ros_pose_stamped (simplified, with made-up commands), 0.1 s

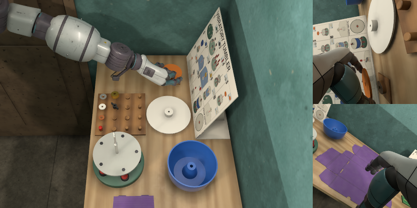R 563 -148 207, 0 -1 -100, 100 0 0, 119, tips 21 -14 152, 30 130 154, 6 130 154. L 917 573 70, 62 56 -56, -67 74 -1, 53, tips 21 -8 154, 22 -109 155, 9 -54 82. Base. Camera 756 -258 1098, 7 55 -83, 100 -8 3
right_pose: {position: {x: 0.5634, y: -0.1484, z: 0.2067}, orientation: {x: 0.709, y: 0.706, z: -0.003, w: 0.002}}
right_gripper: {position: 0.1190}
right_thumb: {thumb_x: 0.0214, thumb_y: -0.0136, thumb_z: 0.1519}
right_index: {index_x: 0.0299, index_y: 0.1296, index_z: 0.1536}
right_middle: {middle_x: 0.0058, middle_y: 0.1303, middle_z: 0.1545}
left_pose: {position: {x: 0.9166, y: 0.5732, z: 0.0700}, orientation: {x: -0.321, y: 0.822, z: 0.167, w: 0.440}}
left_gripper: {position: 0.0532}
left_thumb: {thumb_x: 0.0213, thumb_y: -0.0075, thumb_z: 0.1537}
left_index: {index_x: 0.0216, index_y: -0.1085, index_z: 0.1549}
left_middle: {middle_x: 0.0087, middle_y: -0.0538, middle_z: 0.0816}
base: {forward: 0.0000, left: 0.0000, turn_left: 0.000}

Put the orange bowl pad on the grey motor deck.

right_pose: {position: {x: 0.5631, y: -0.1486, z: 0.2071}, orientation: {x: 0.709, y: 0.706, z: -0.003, w: 0.002}}
right_thumb: {thumb_x: 0.0212, thumb_y: -0.0135, thumb_z: 0.1519}
right_index: {index_x: 0.0300, index_y: 0.1295, index_z: 0.1536}
right_middle: {middle_x: 0.0057, middle_y: 0.1302, middle_z: 0.1545}
left_pose: {position: {x: 0.8920, y: 0.5334, z: 0.0950}, orientation: {x: -0.314, y: 0.825, z: 0.163, w: 0.441}}
left_gripper: {position: 0.0384}
left_thumb: {thumb_x: 0.0213, thumb_y: -0.0181, thumb_z: 0.1538}
left_index: {index_x: 0.0224, index_y: -0.0981, index_z: 0.1551}
left_middle: {middle_x: 0.0087, middle_y: -0.0548, middle_z: 0.0796}
base: {forward: 0.0000, left: 0.0001, turn_left: 0.000}
